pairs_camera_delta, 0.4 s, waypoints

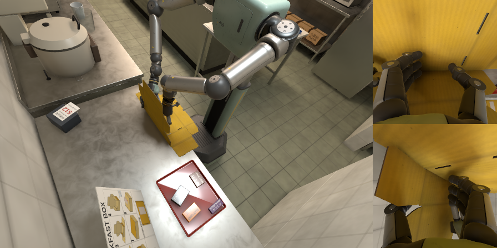R -238 -110 1183, -20 98 3, 94 18 27, 55, tips 0 -37 145, 23 36 146, 0 36 146, -23 36 146. L -143 -10 1152, -23 71 66, 58 65 -49, 56, tips 0 38 145, 23 -34 147, 0 -36 147, -23 -36 147. Base. Camera 1780, 15 -57 -81

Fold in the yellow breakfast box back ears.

R: position x=+0 y=+1 z=+2 rotation rx=-0.1 ry=+0.5 rz=+0.2 grip=-2 thumb thumb_x=+0 thumb_y=+2 thumb_z=+0 index index_x=+0 index_y=+0 index_z=+0 middle middle_x=+0 middle_y=+0 middle_z=+0 ring ring_x=+0 ring_y=+0 ring_z=+0 | L: position x=+1 y=+6 z=+8 rotation rx=-1.7 ry=-0.2 rz=-0.1 grip=-1 thumb thumb_x=+0 thumb_y=+0 thumb_z=+0 index index_x=+0 index_y=-20 index_z=+2 middle middle_x=+0 middle_y=+1 middle_z=+0 ring ring_x=+0 ring_y=+0 ring_z=+0 | base forward=+1 left=+0 turn_left=+0.0
